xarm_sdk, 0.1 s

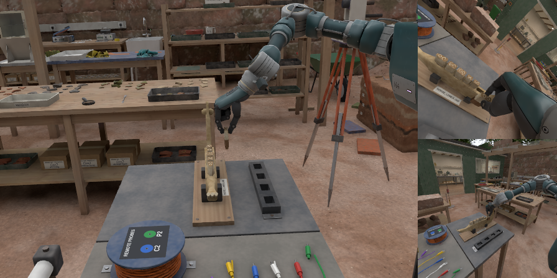R 591 -76 177, 6 -4 -100, 100 5 6, 1, tips 15 36 124, 16 59 125, 7 45 63, -10 43 56, -22 42 51. Base. Camera 598 1024 558, 4 -94 -35, -100 -3 -4
arm.set_servo_cartesian([591.3, -76.3, 176.9, 176.4, 2.2, 92.9])
arm.set_gripper_position(6)
arm.move_thumb(15.2, 36.2, 124.3)
arm.move_index(15.7, 59.0, 125.4)
arm.move_middle(6.6, 44.7, 62.6)
arm.move_ring(-10.1, 42.7, 55.7)
arm.move_little(-21.9, 41.6, 51.0)
base.move(0.0, 0.0, 0.0)

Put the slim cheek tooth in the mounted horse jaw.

arm.set_servo_cartesian([623.7, -82.5, 180.3, 175.8, 2.0, 92.8])
arm.set_gripper_position(0)
arm.move_thumb(16.8, 46.9, 121.1)
arm.move_index(17.7, 48.0, 121.3)
arm.move_middle(6.5, 44.7, 62.6)
arm.move_ring(-10.5, 42.1, 55.7)
arm.move_little(-21.5, 41.6, 51.2)
base.move(-0.1, -0.1, 0.0)
